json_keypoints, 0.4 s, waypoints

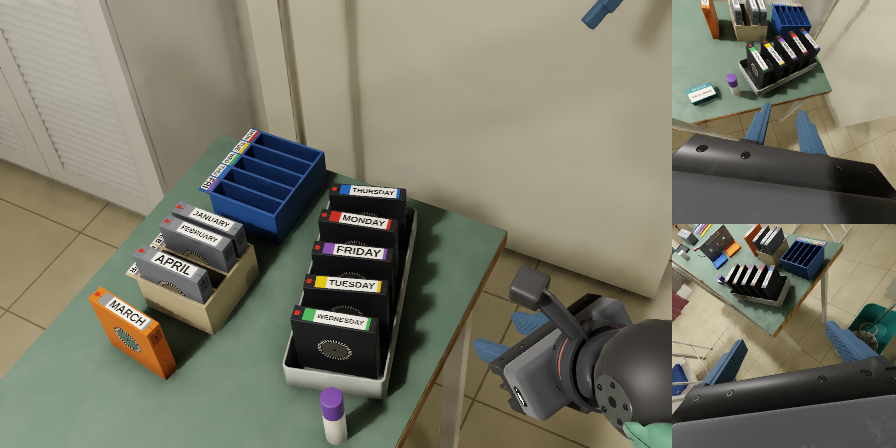R 807 -98 272, 41 64 -65, 75 -65 -16, 110. L 698 413 248, 62 -39 -68, -47 -88 8, 36. Camera 605 829 887, 36 -56 -75, -88 -47 -7
{"right": {"points": [757.1, -174.4, 349.7, 758.1, -56.1, 281.9, 855.2, -140.1, 261.3]}, "left": {"points": [623.7, 460.1, 329.5, 684.7, 388.5, 250.0, 710.8, 437.7, 245.4]}}

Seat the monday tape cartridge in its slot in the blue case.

{"right": {"points": [756.6, -174.8, 350.1, 757.7, -56.3, 282.3, 854.8, -140.3, 261.8]}, "left": {"points": [664.0, 417.4, 350.5, 731.9, 358.2, 266.4, 753.2, 409.9, 265.8]}}
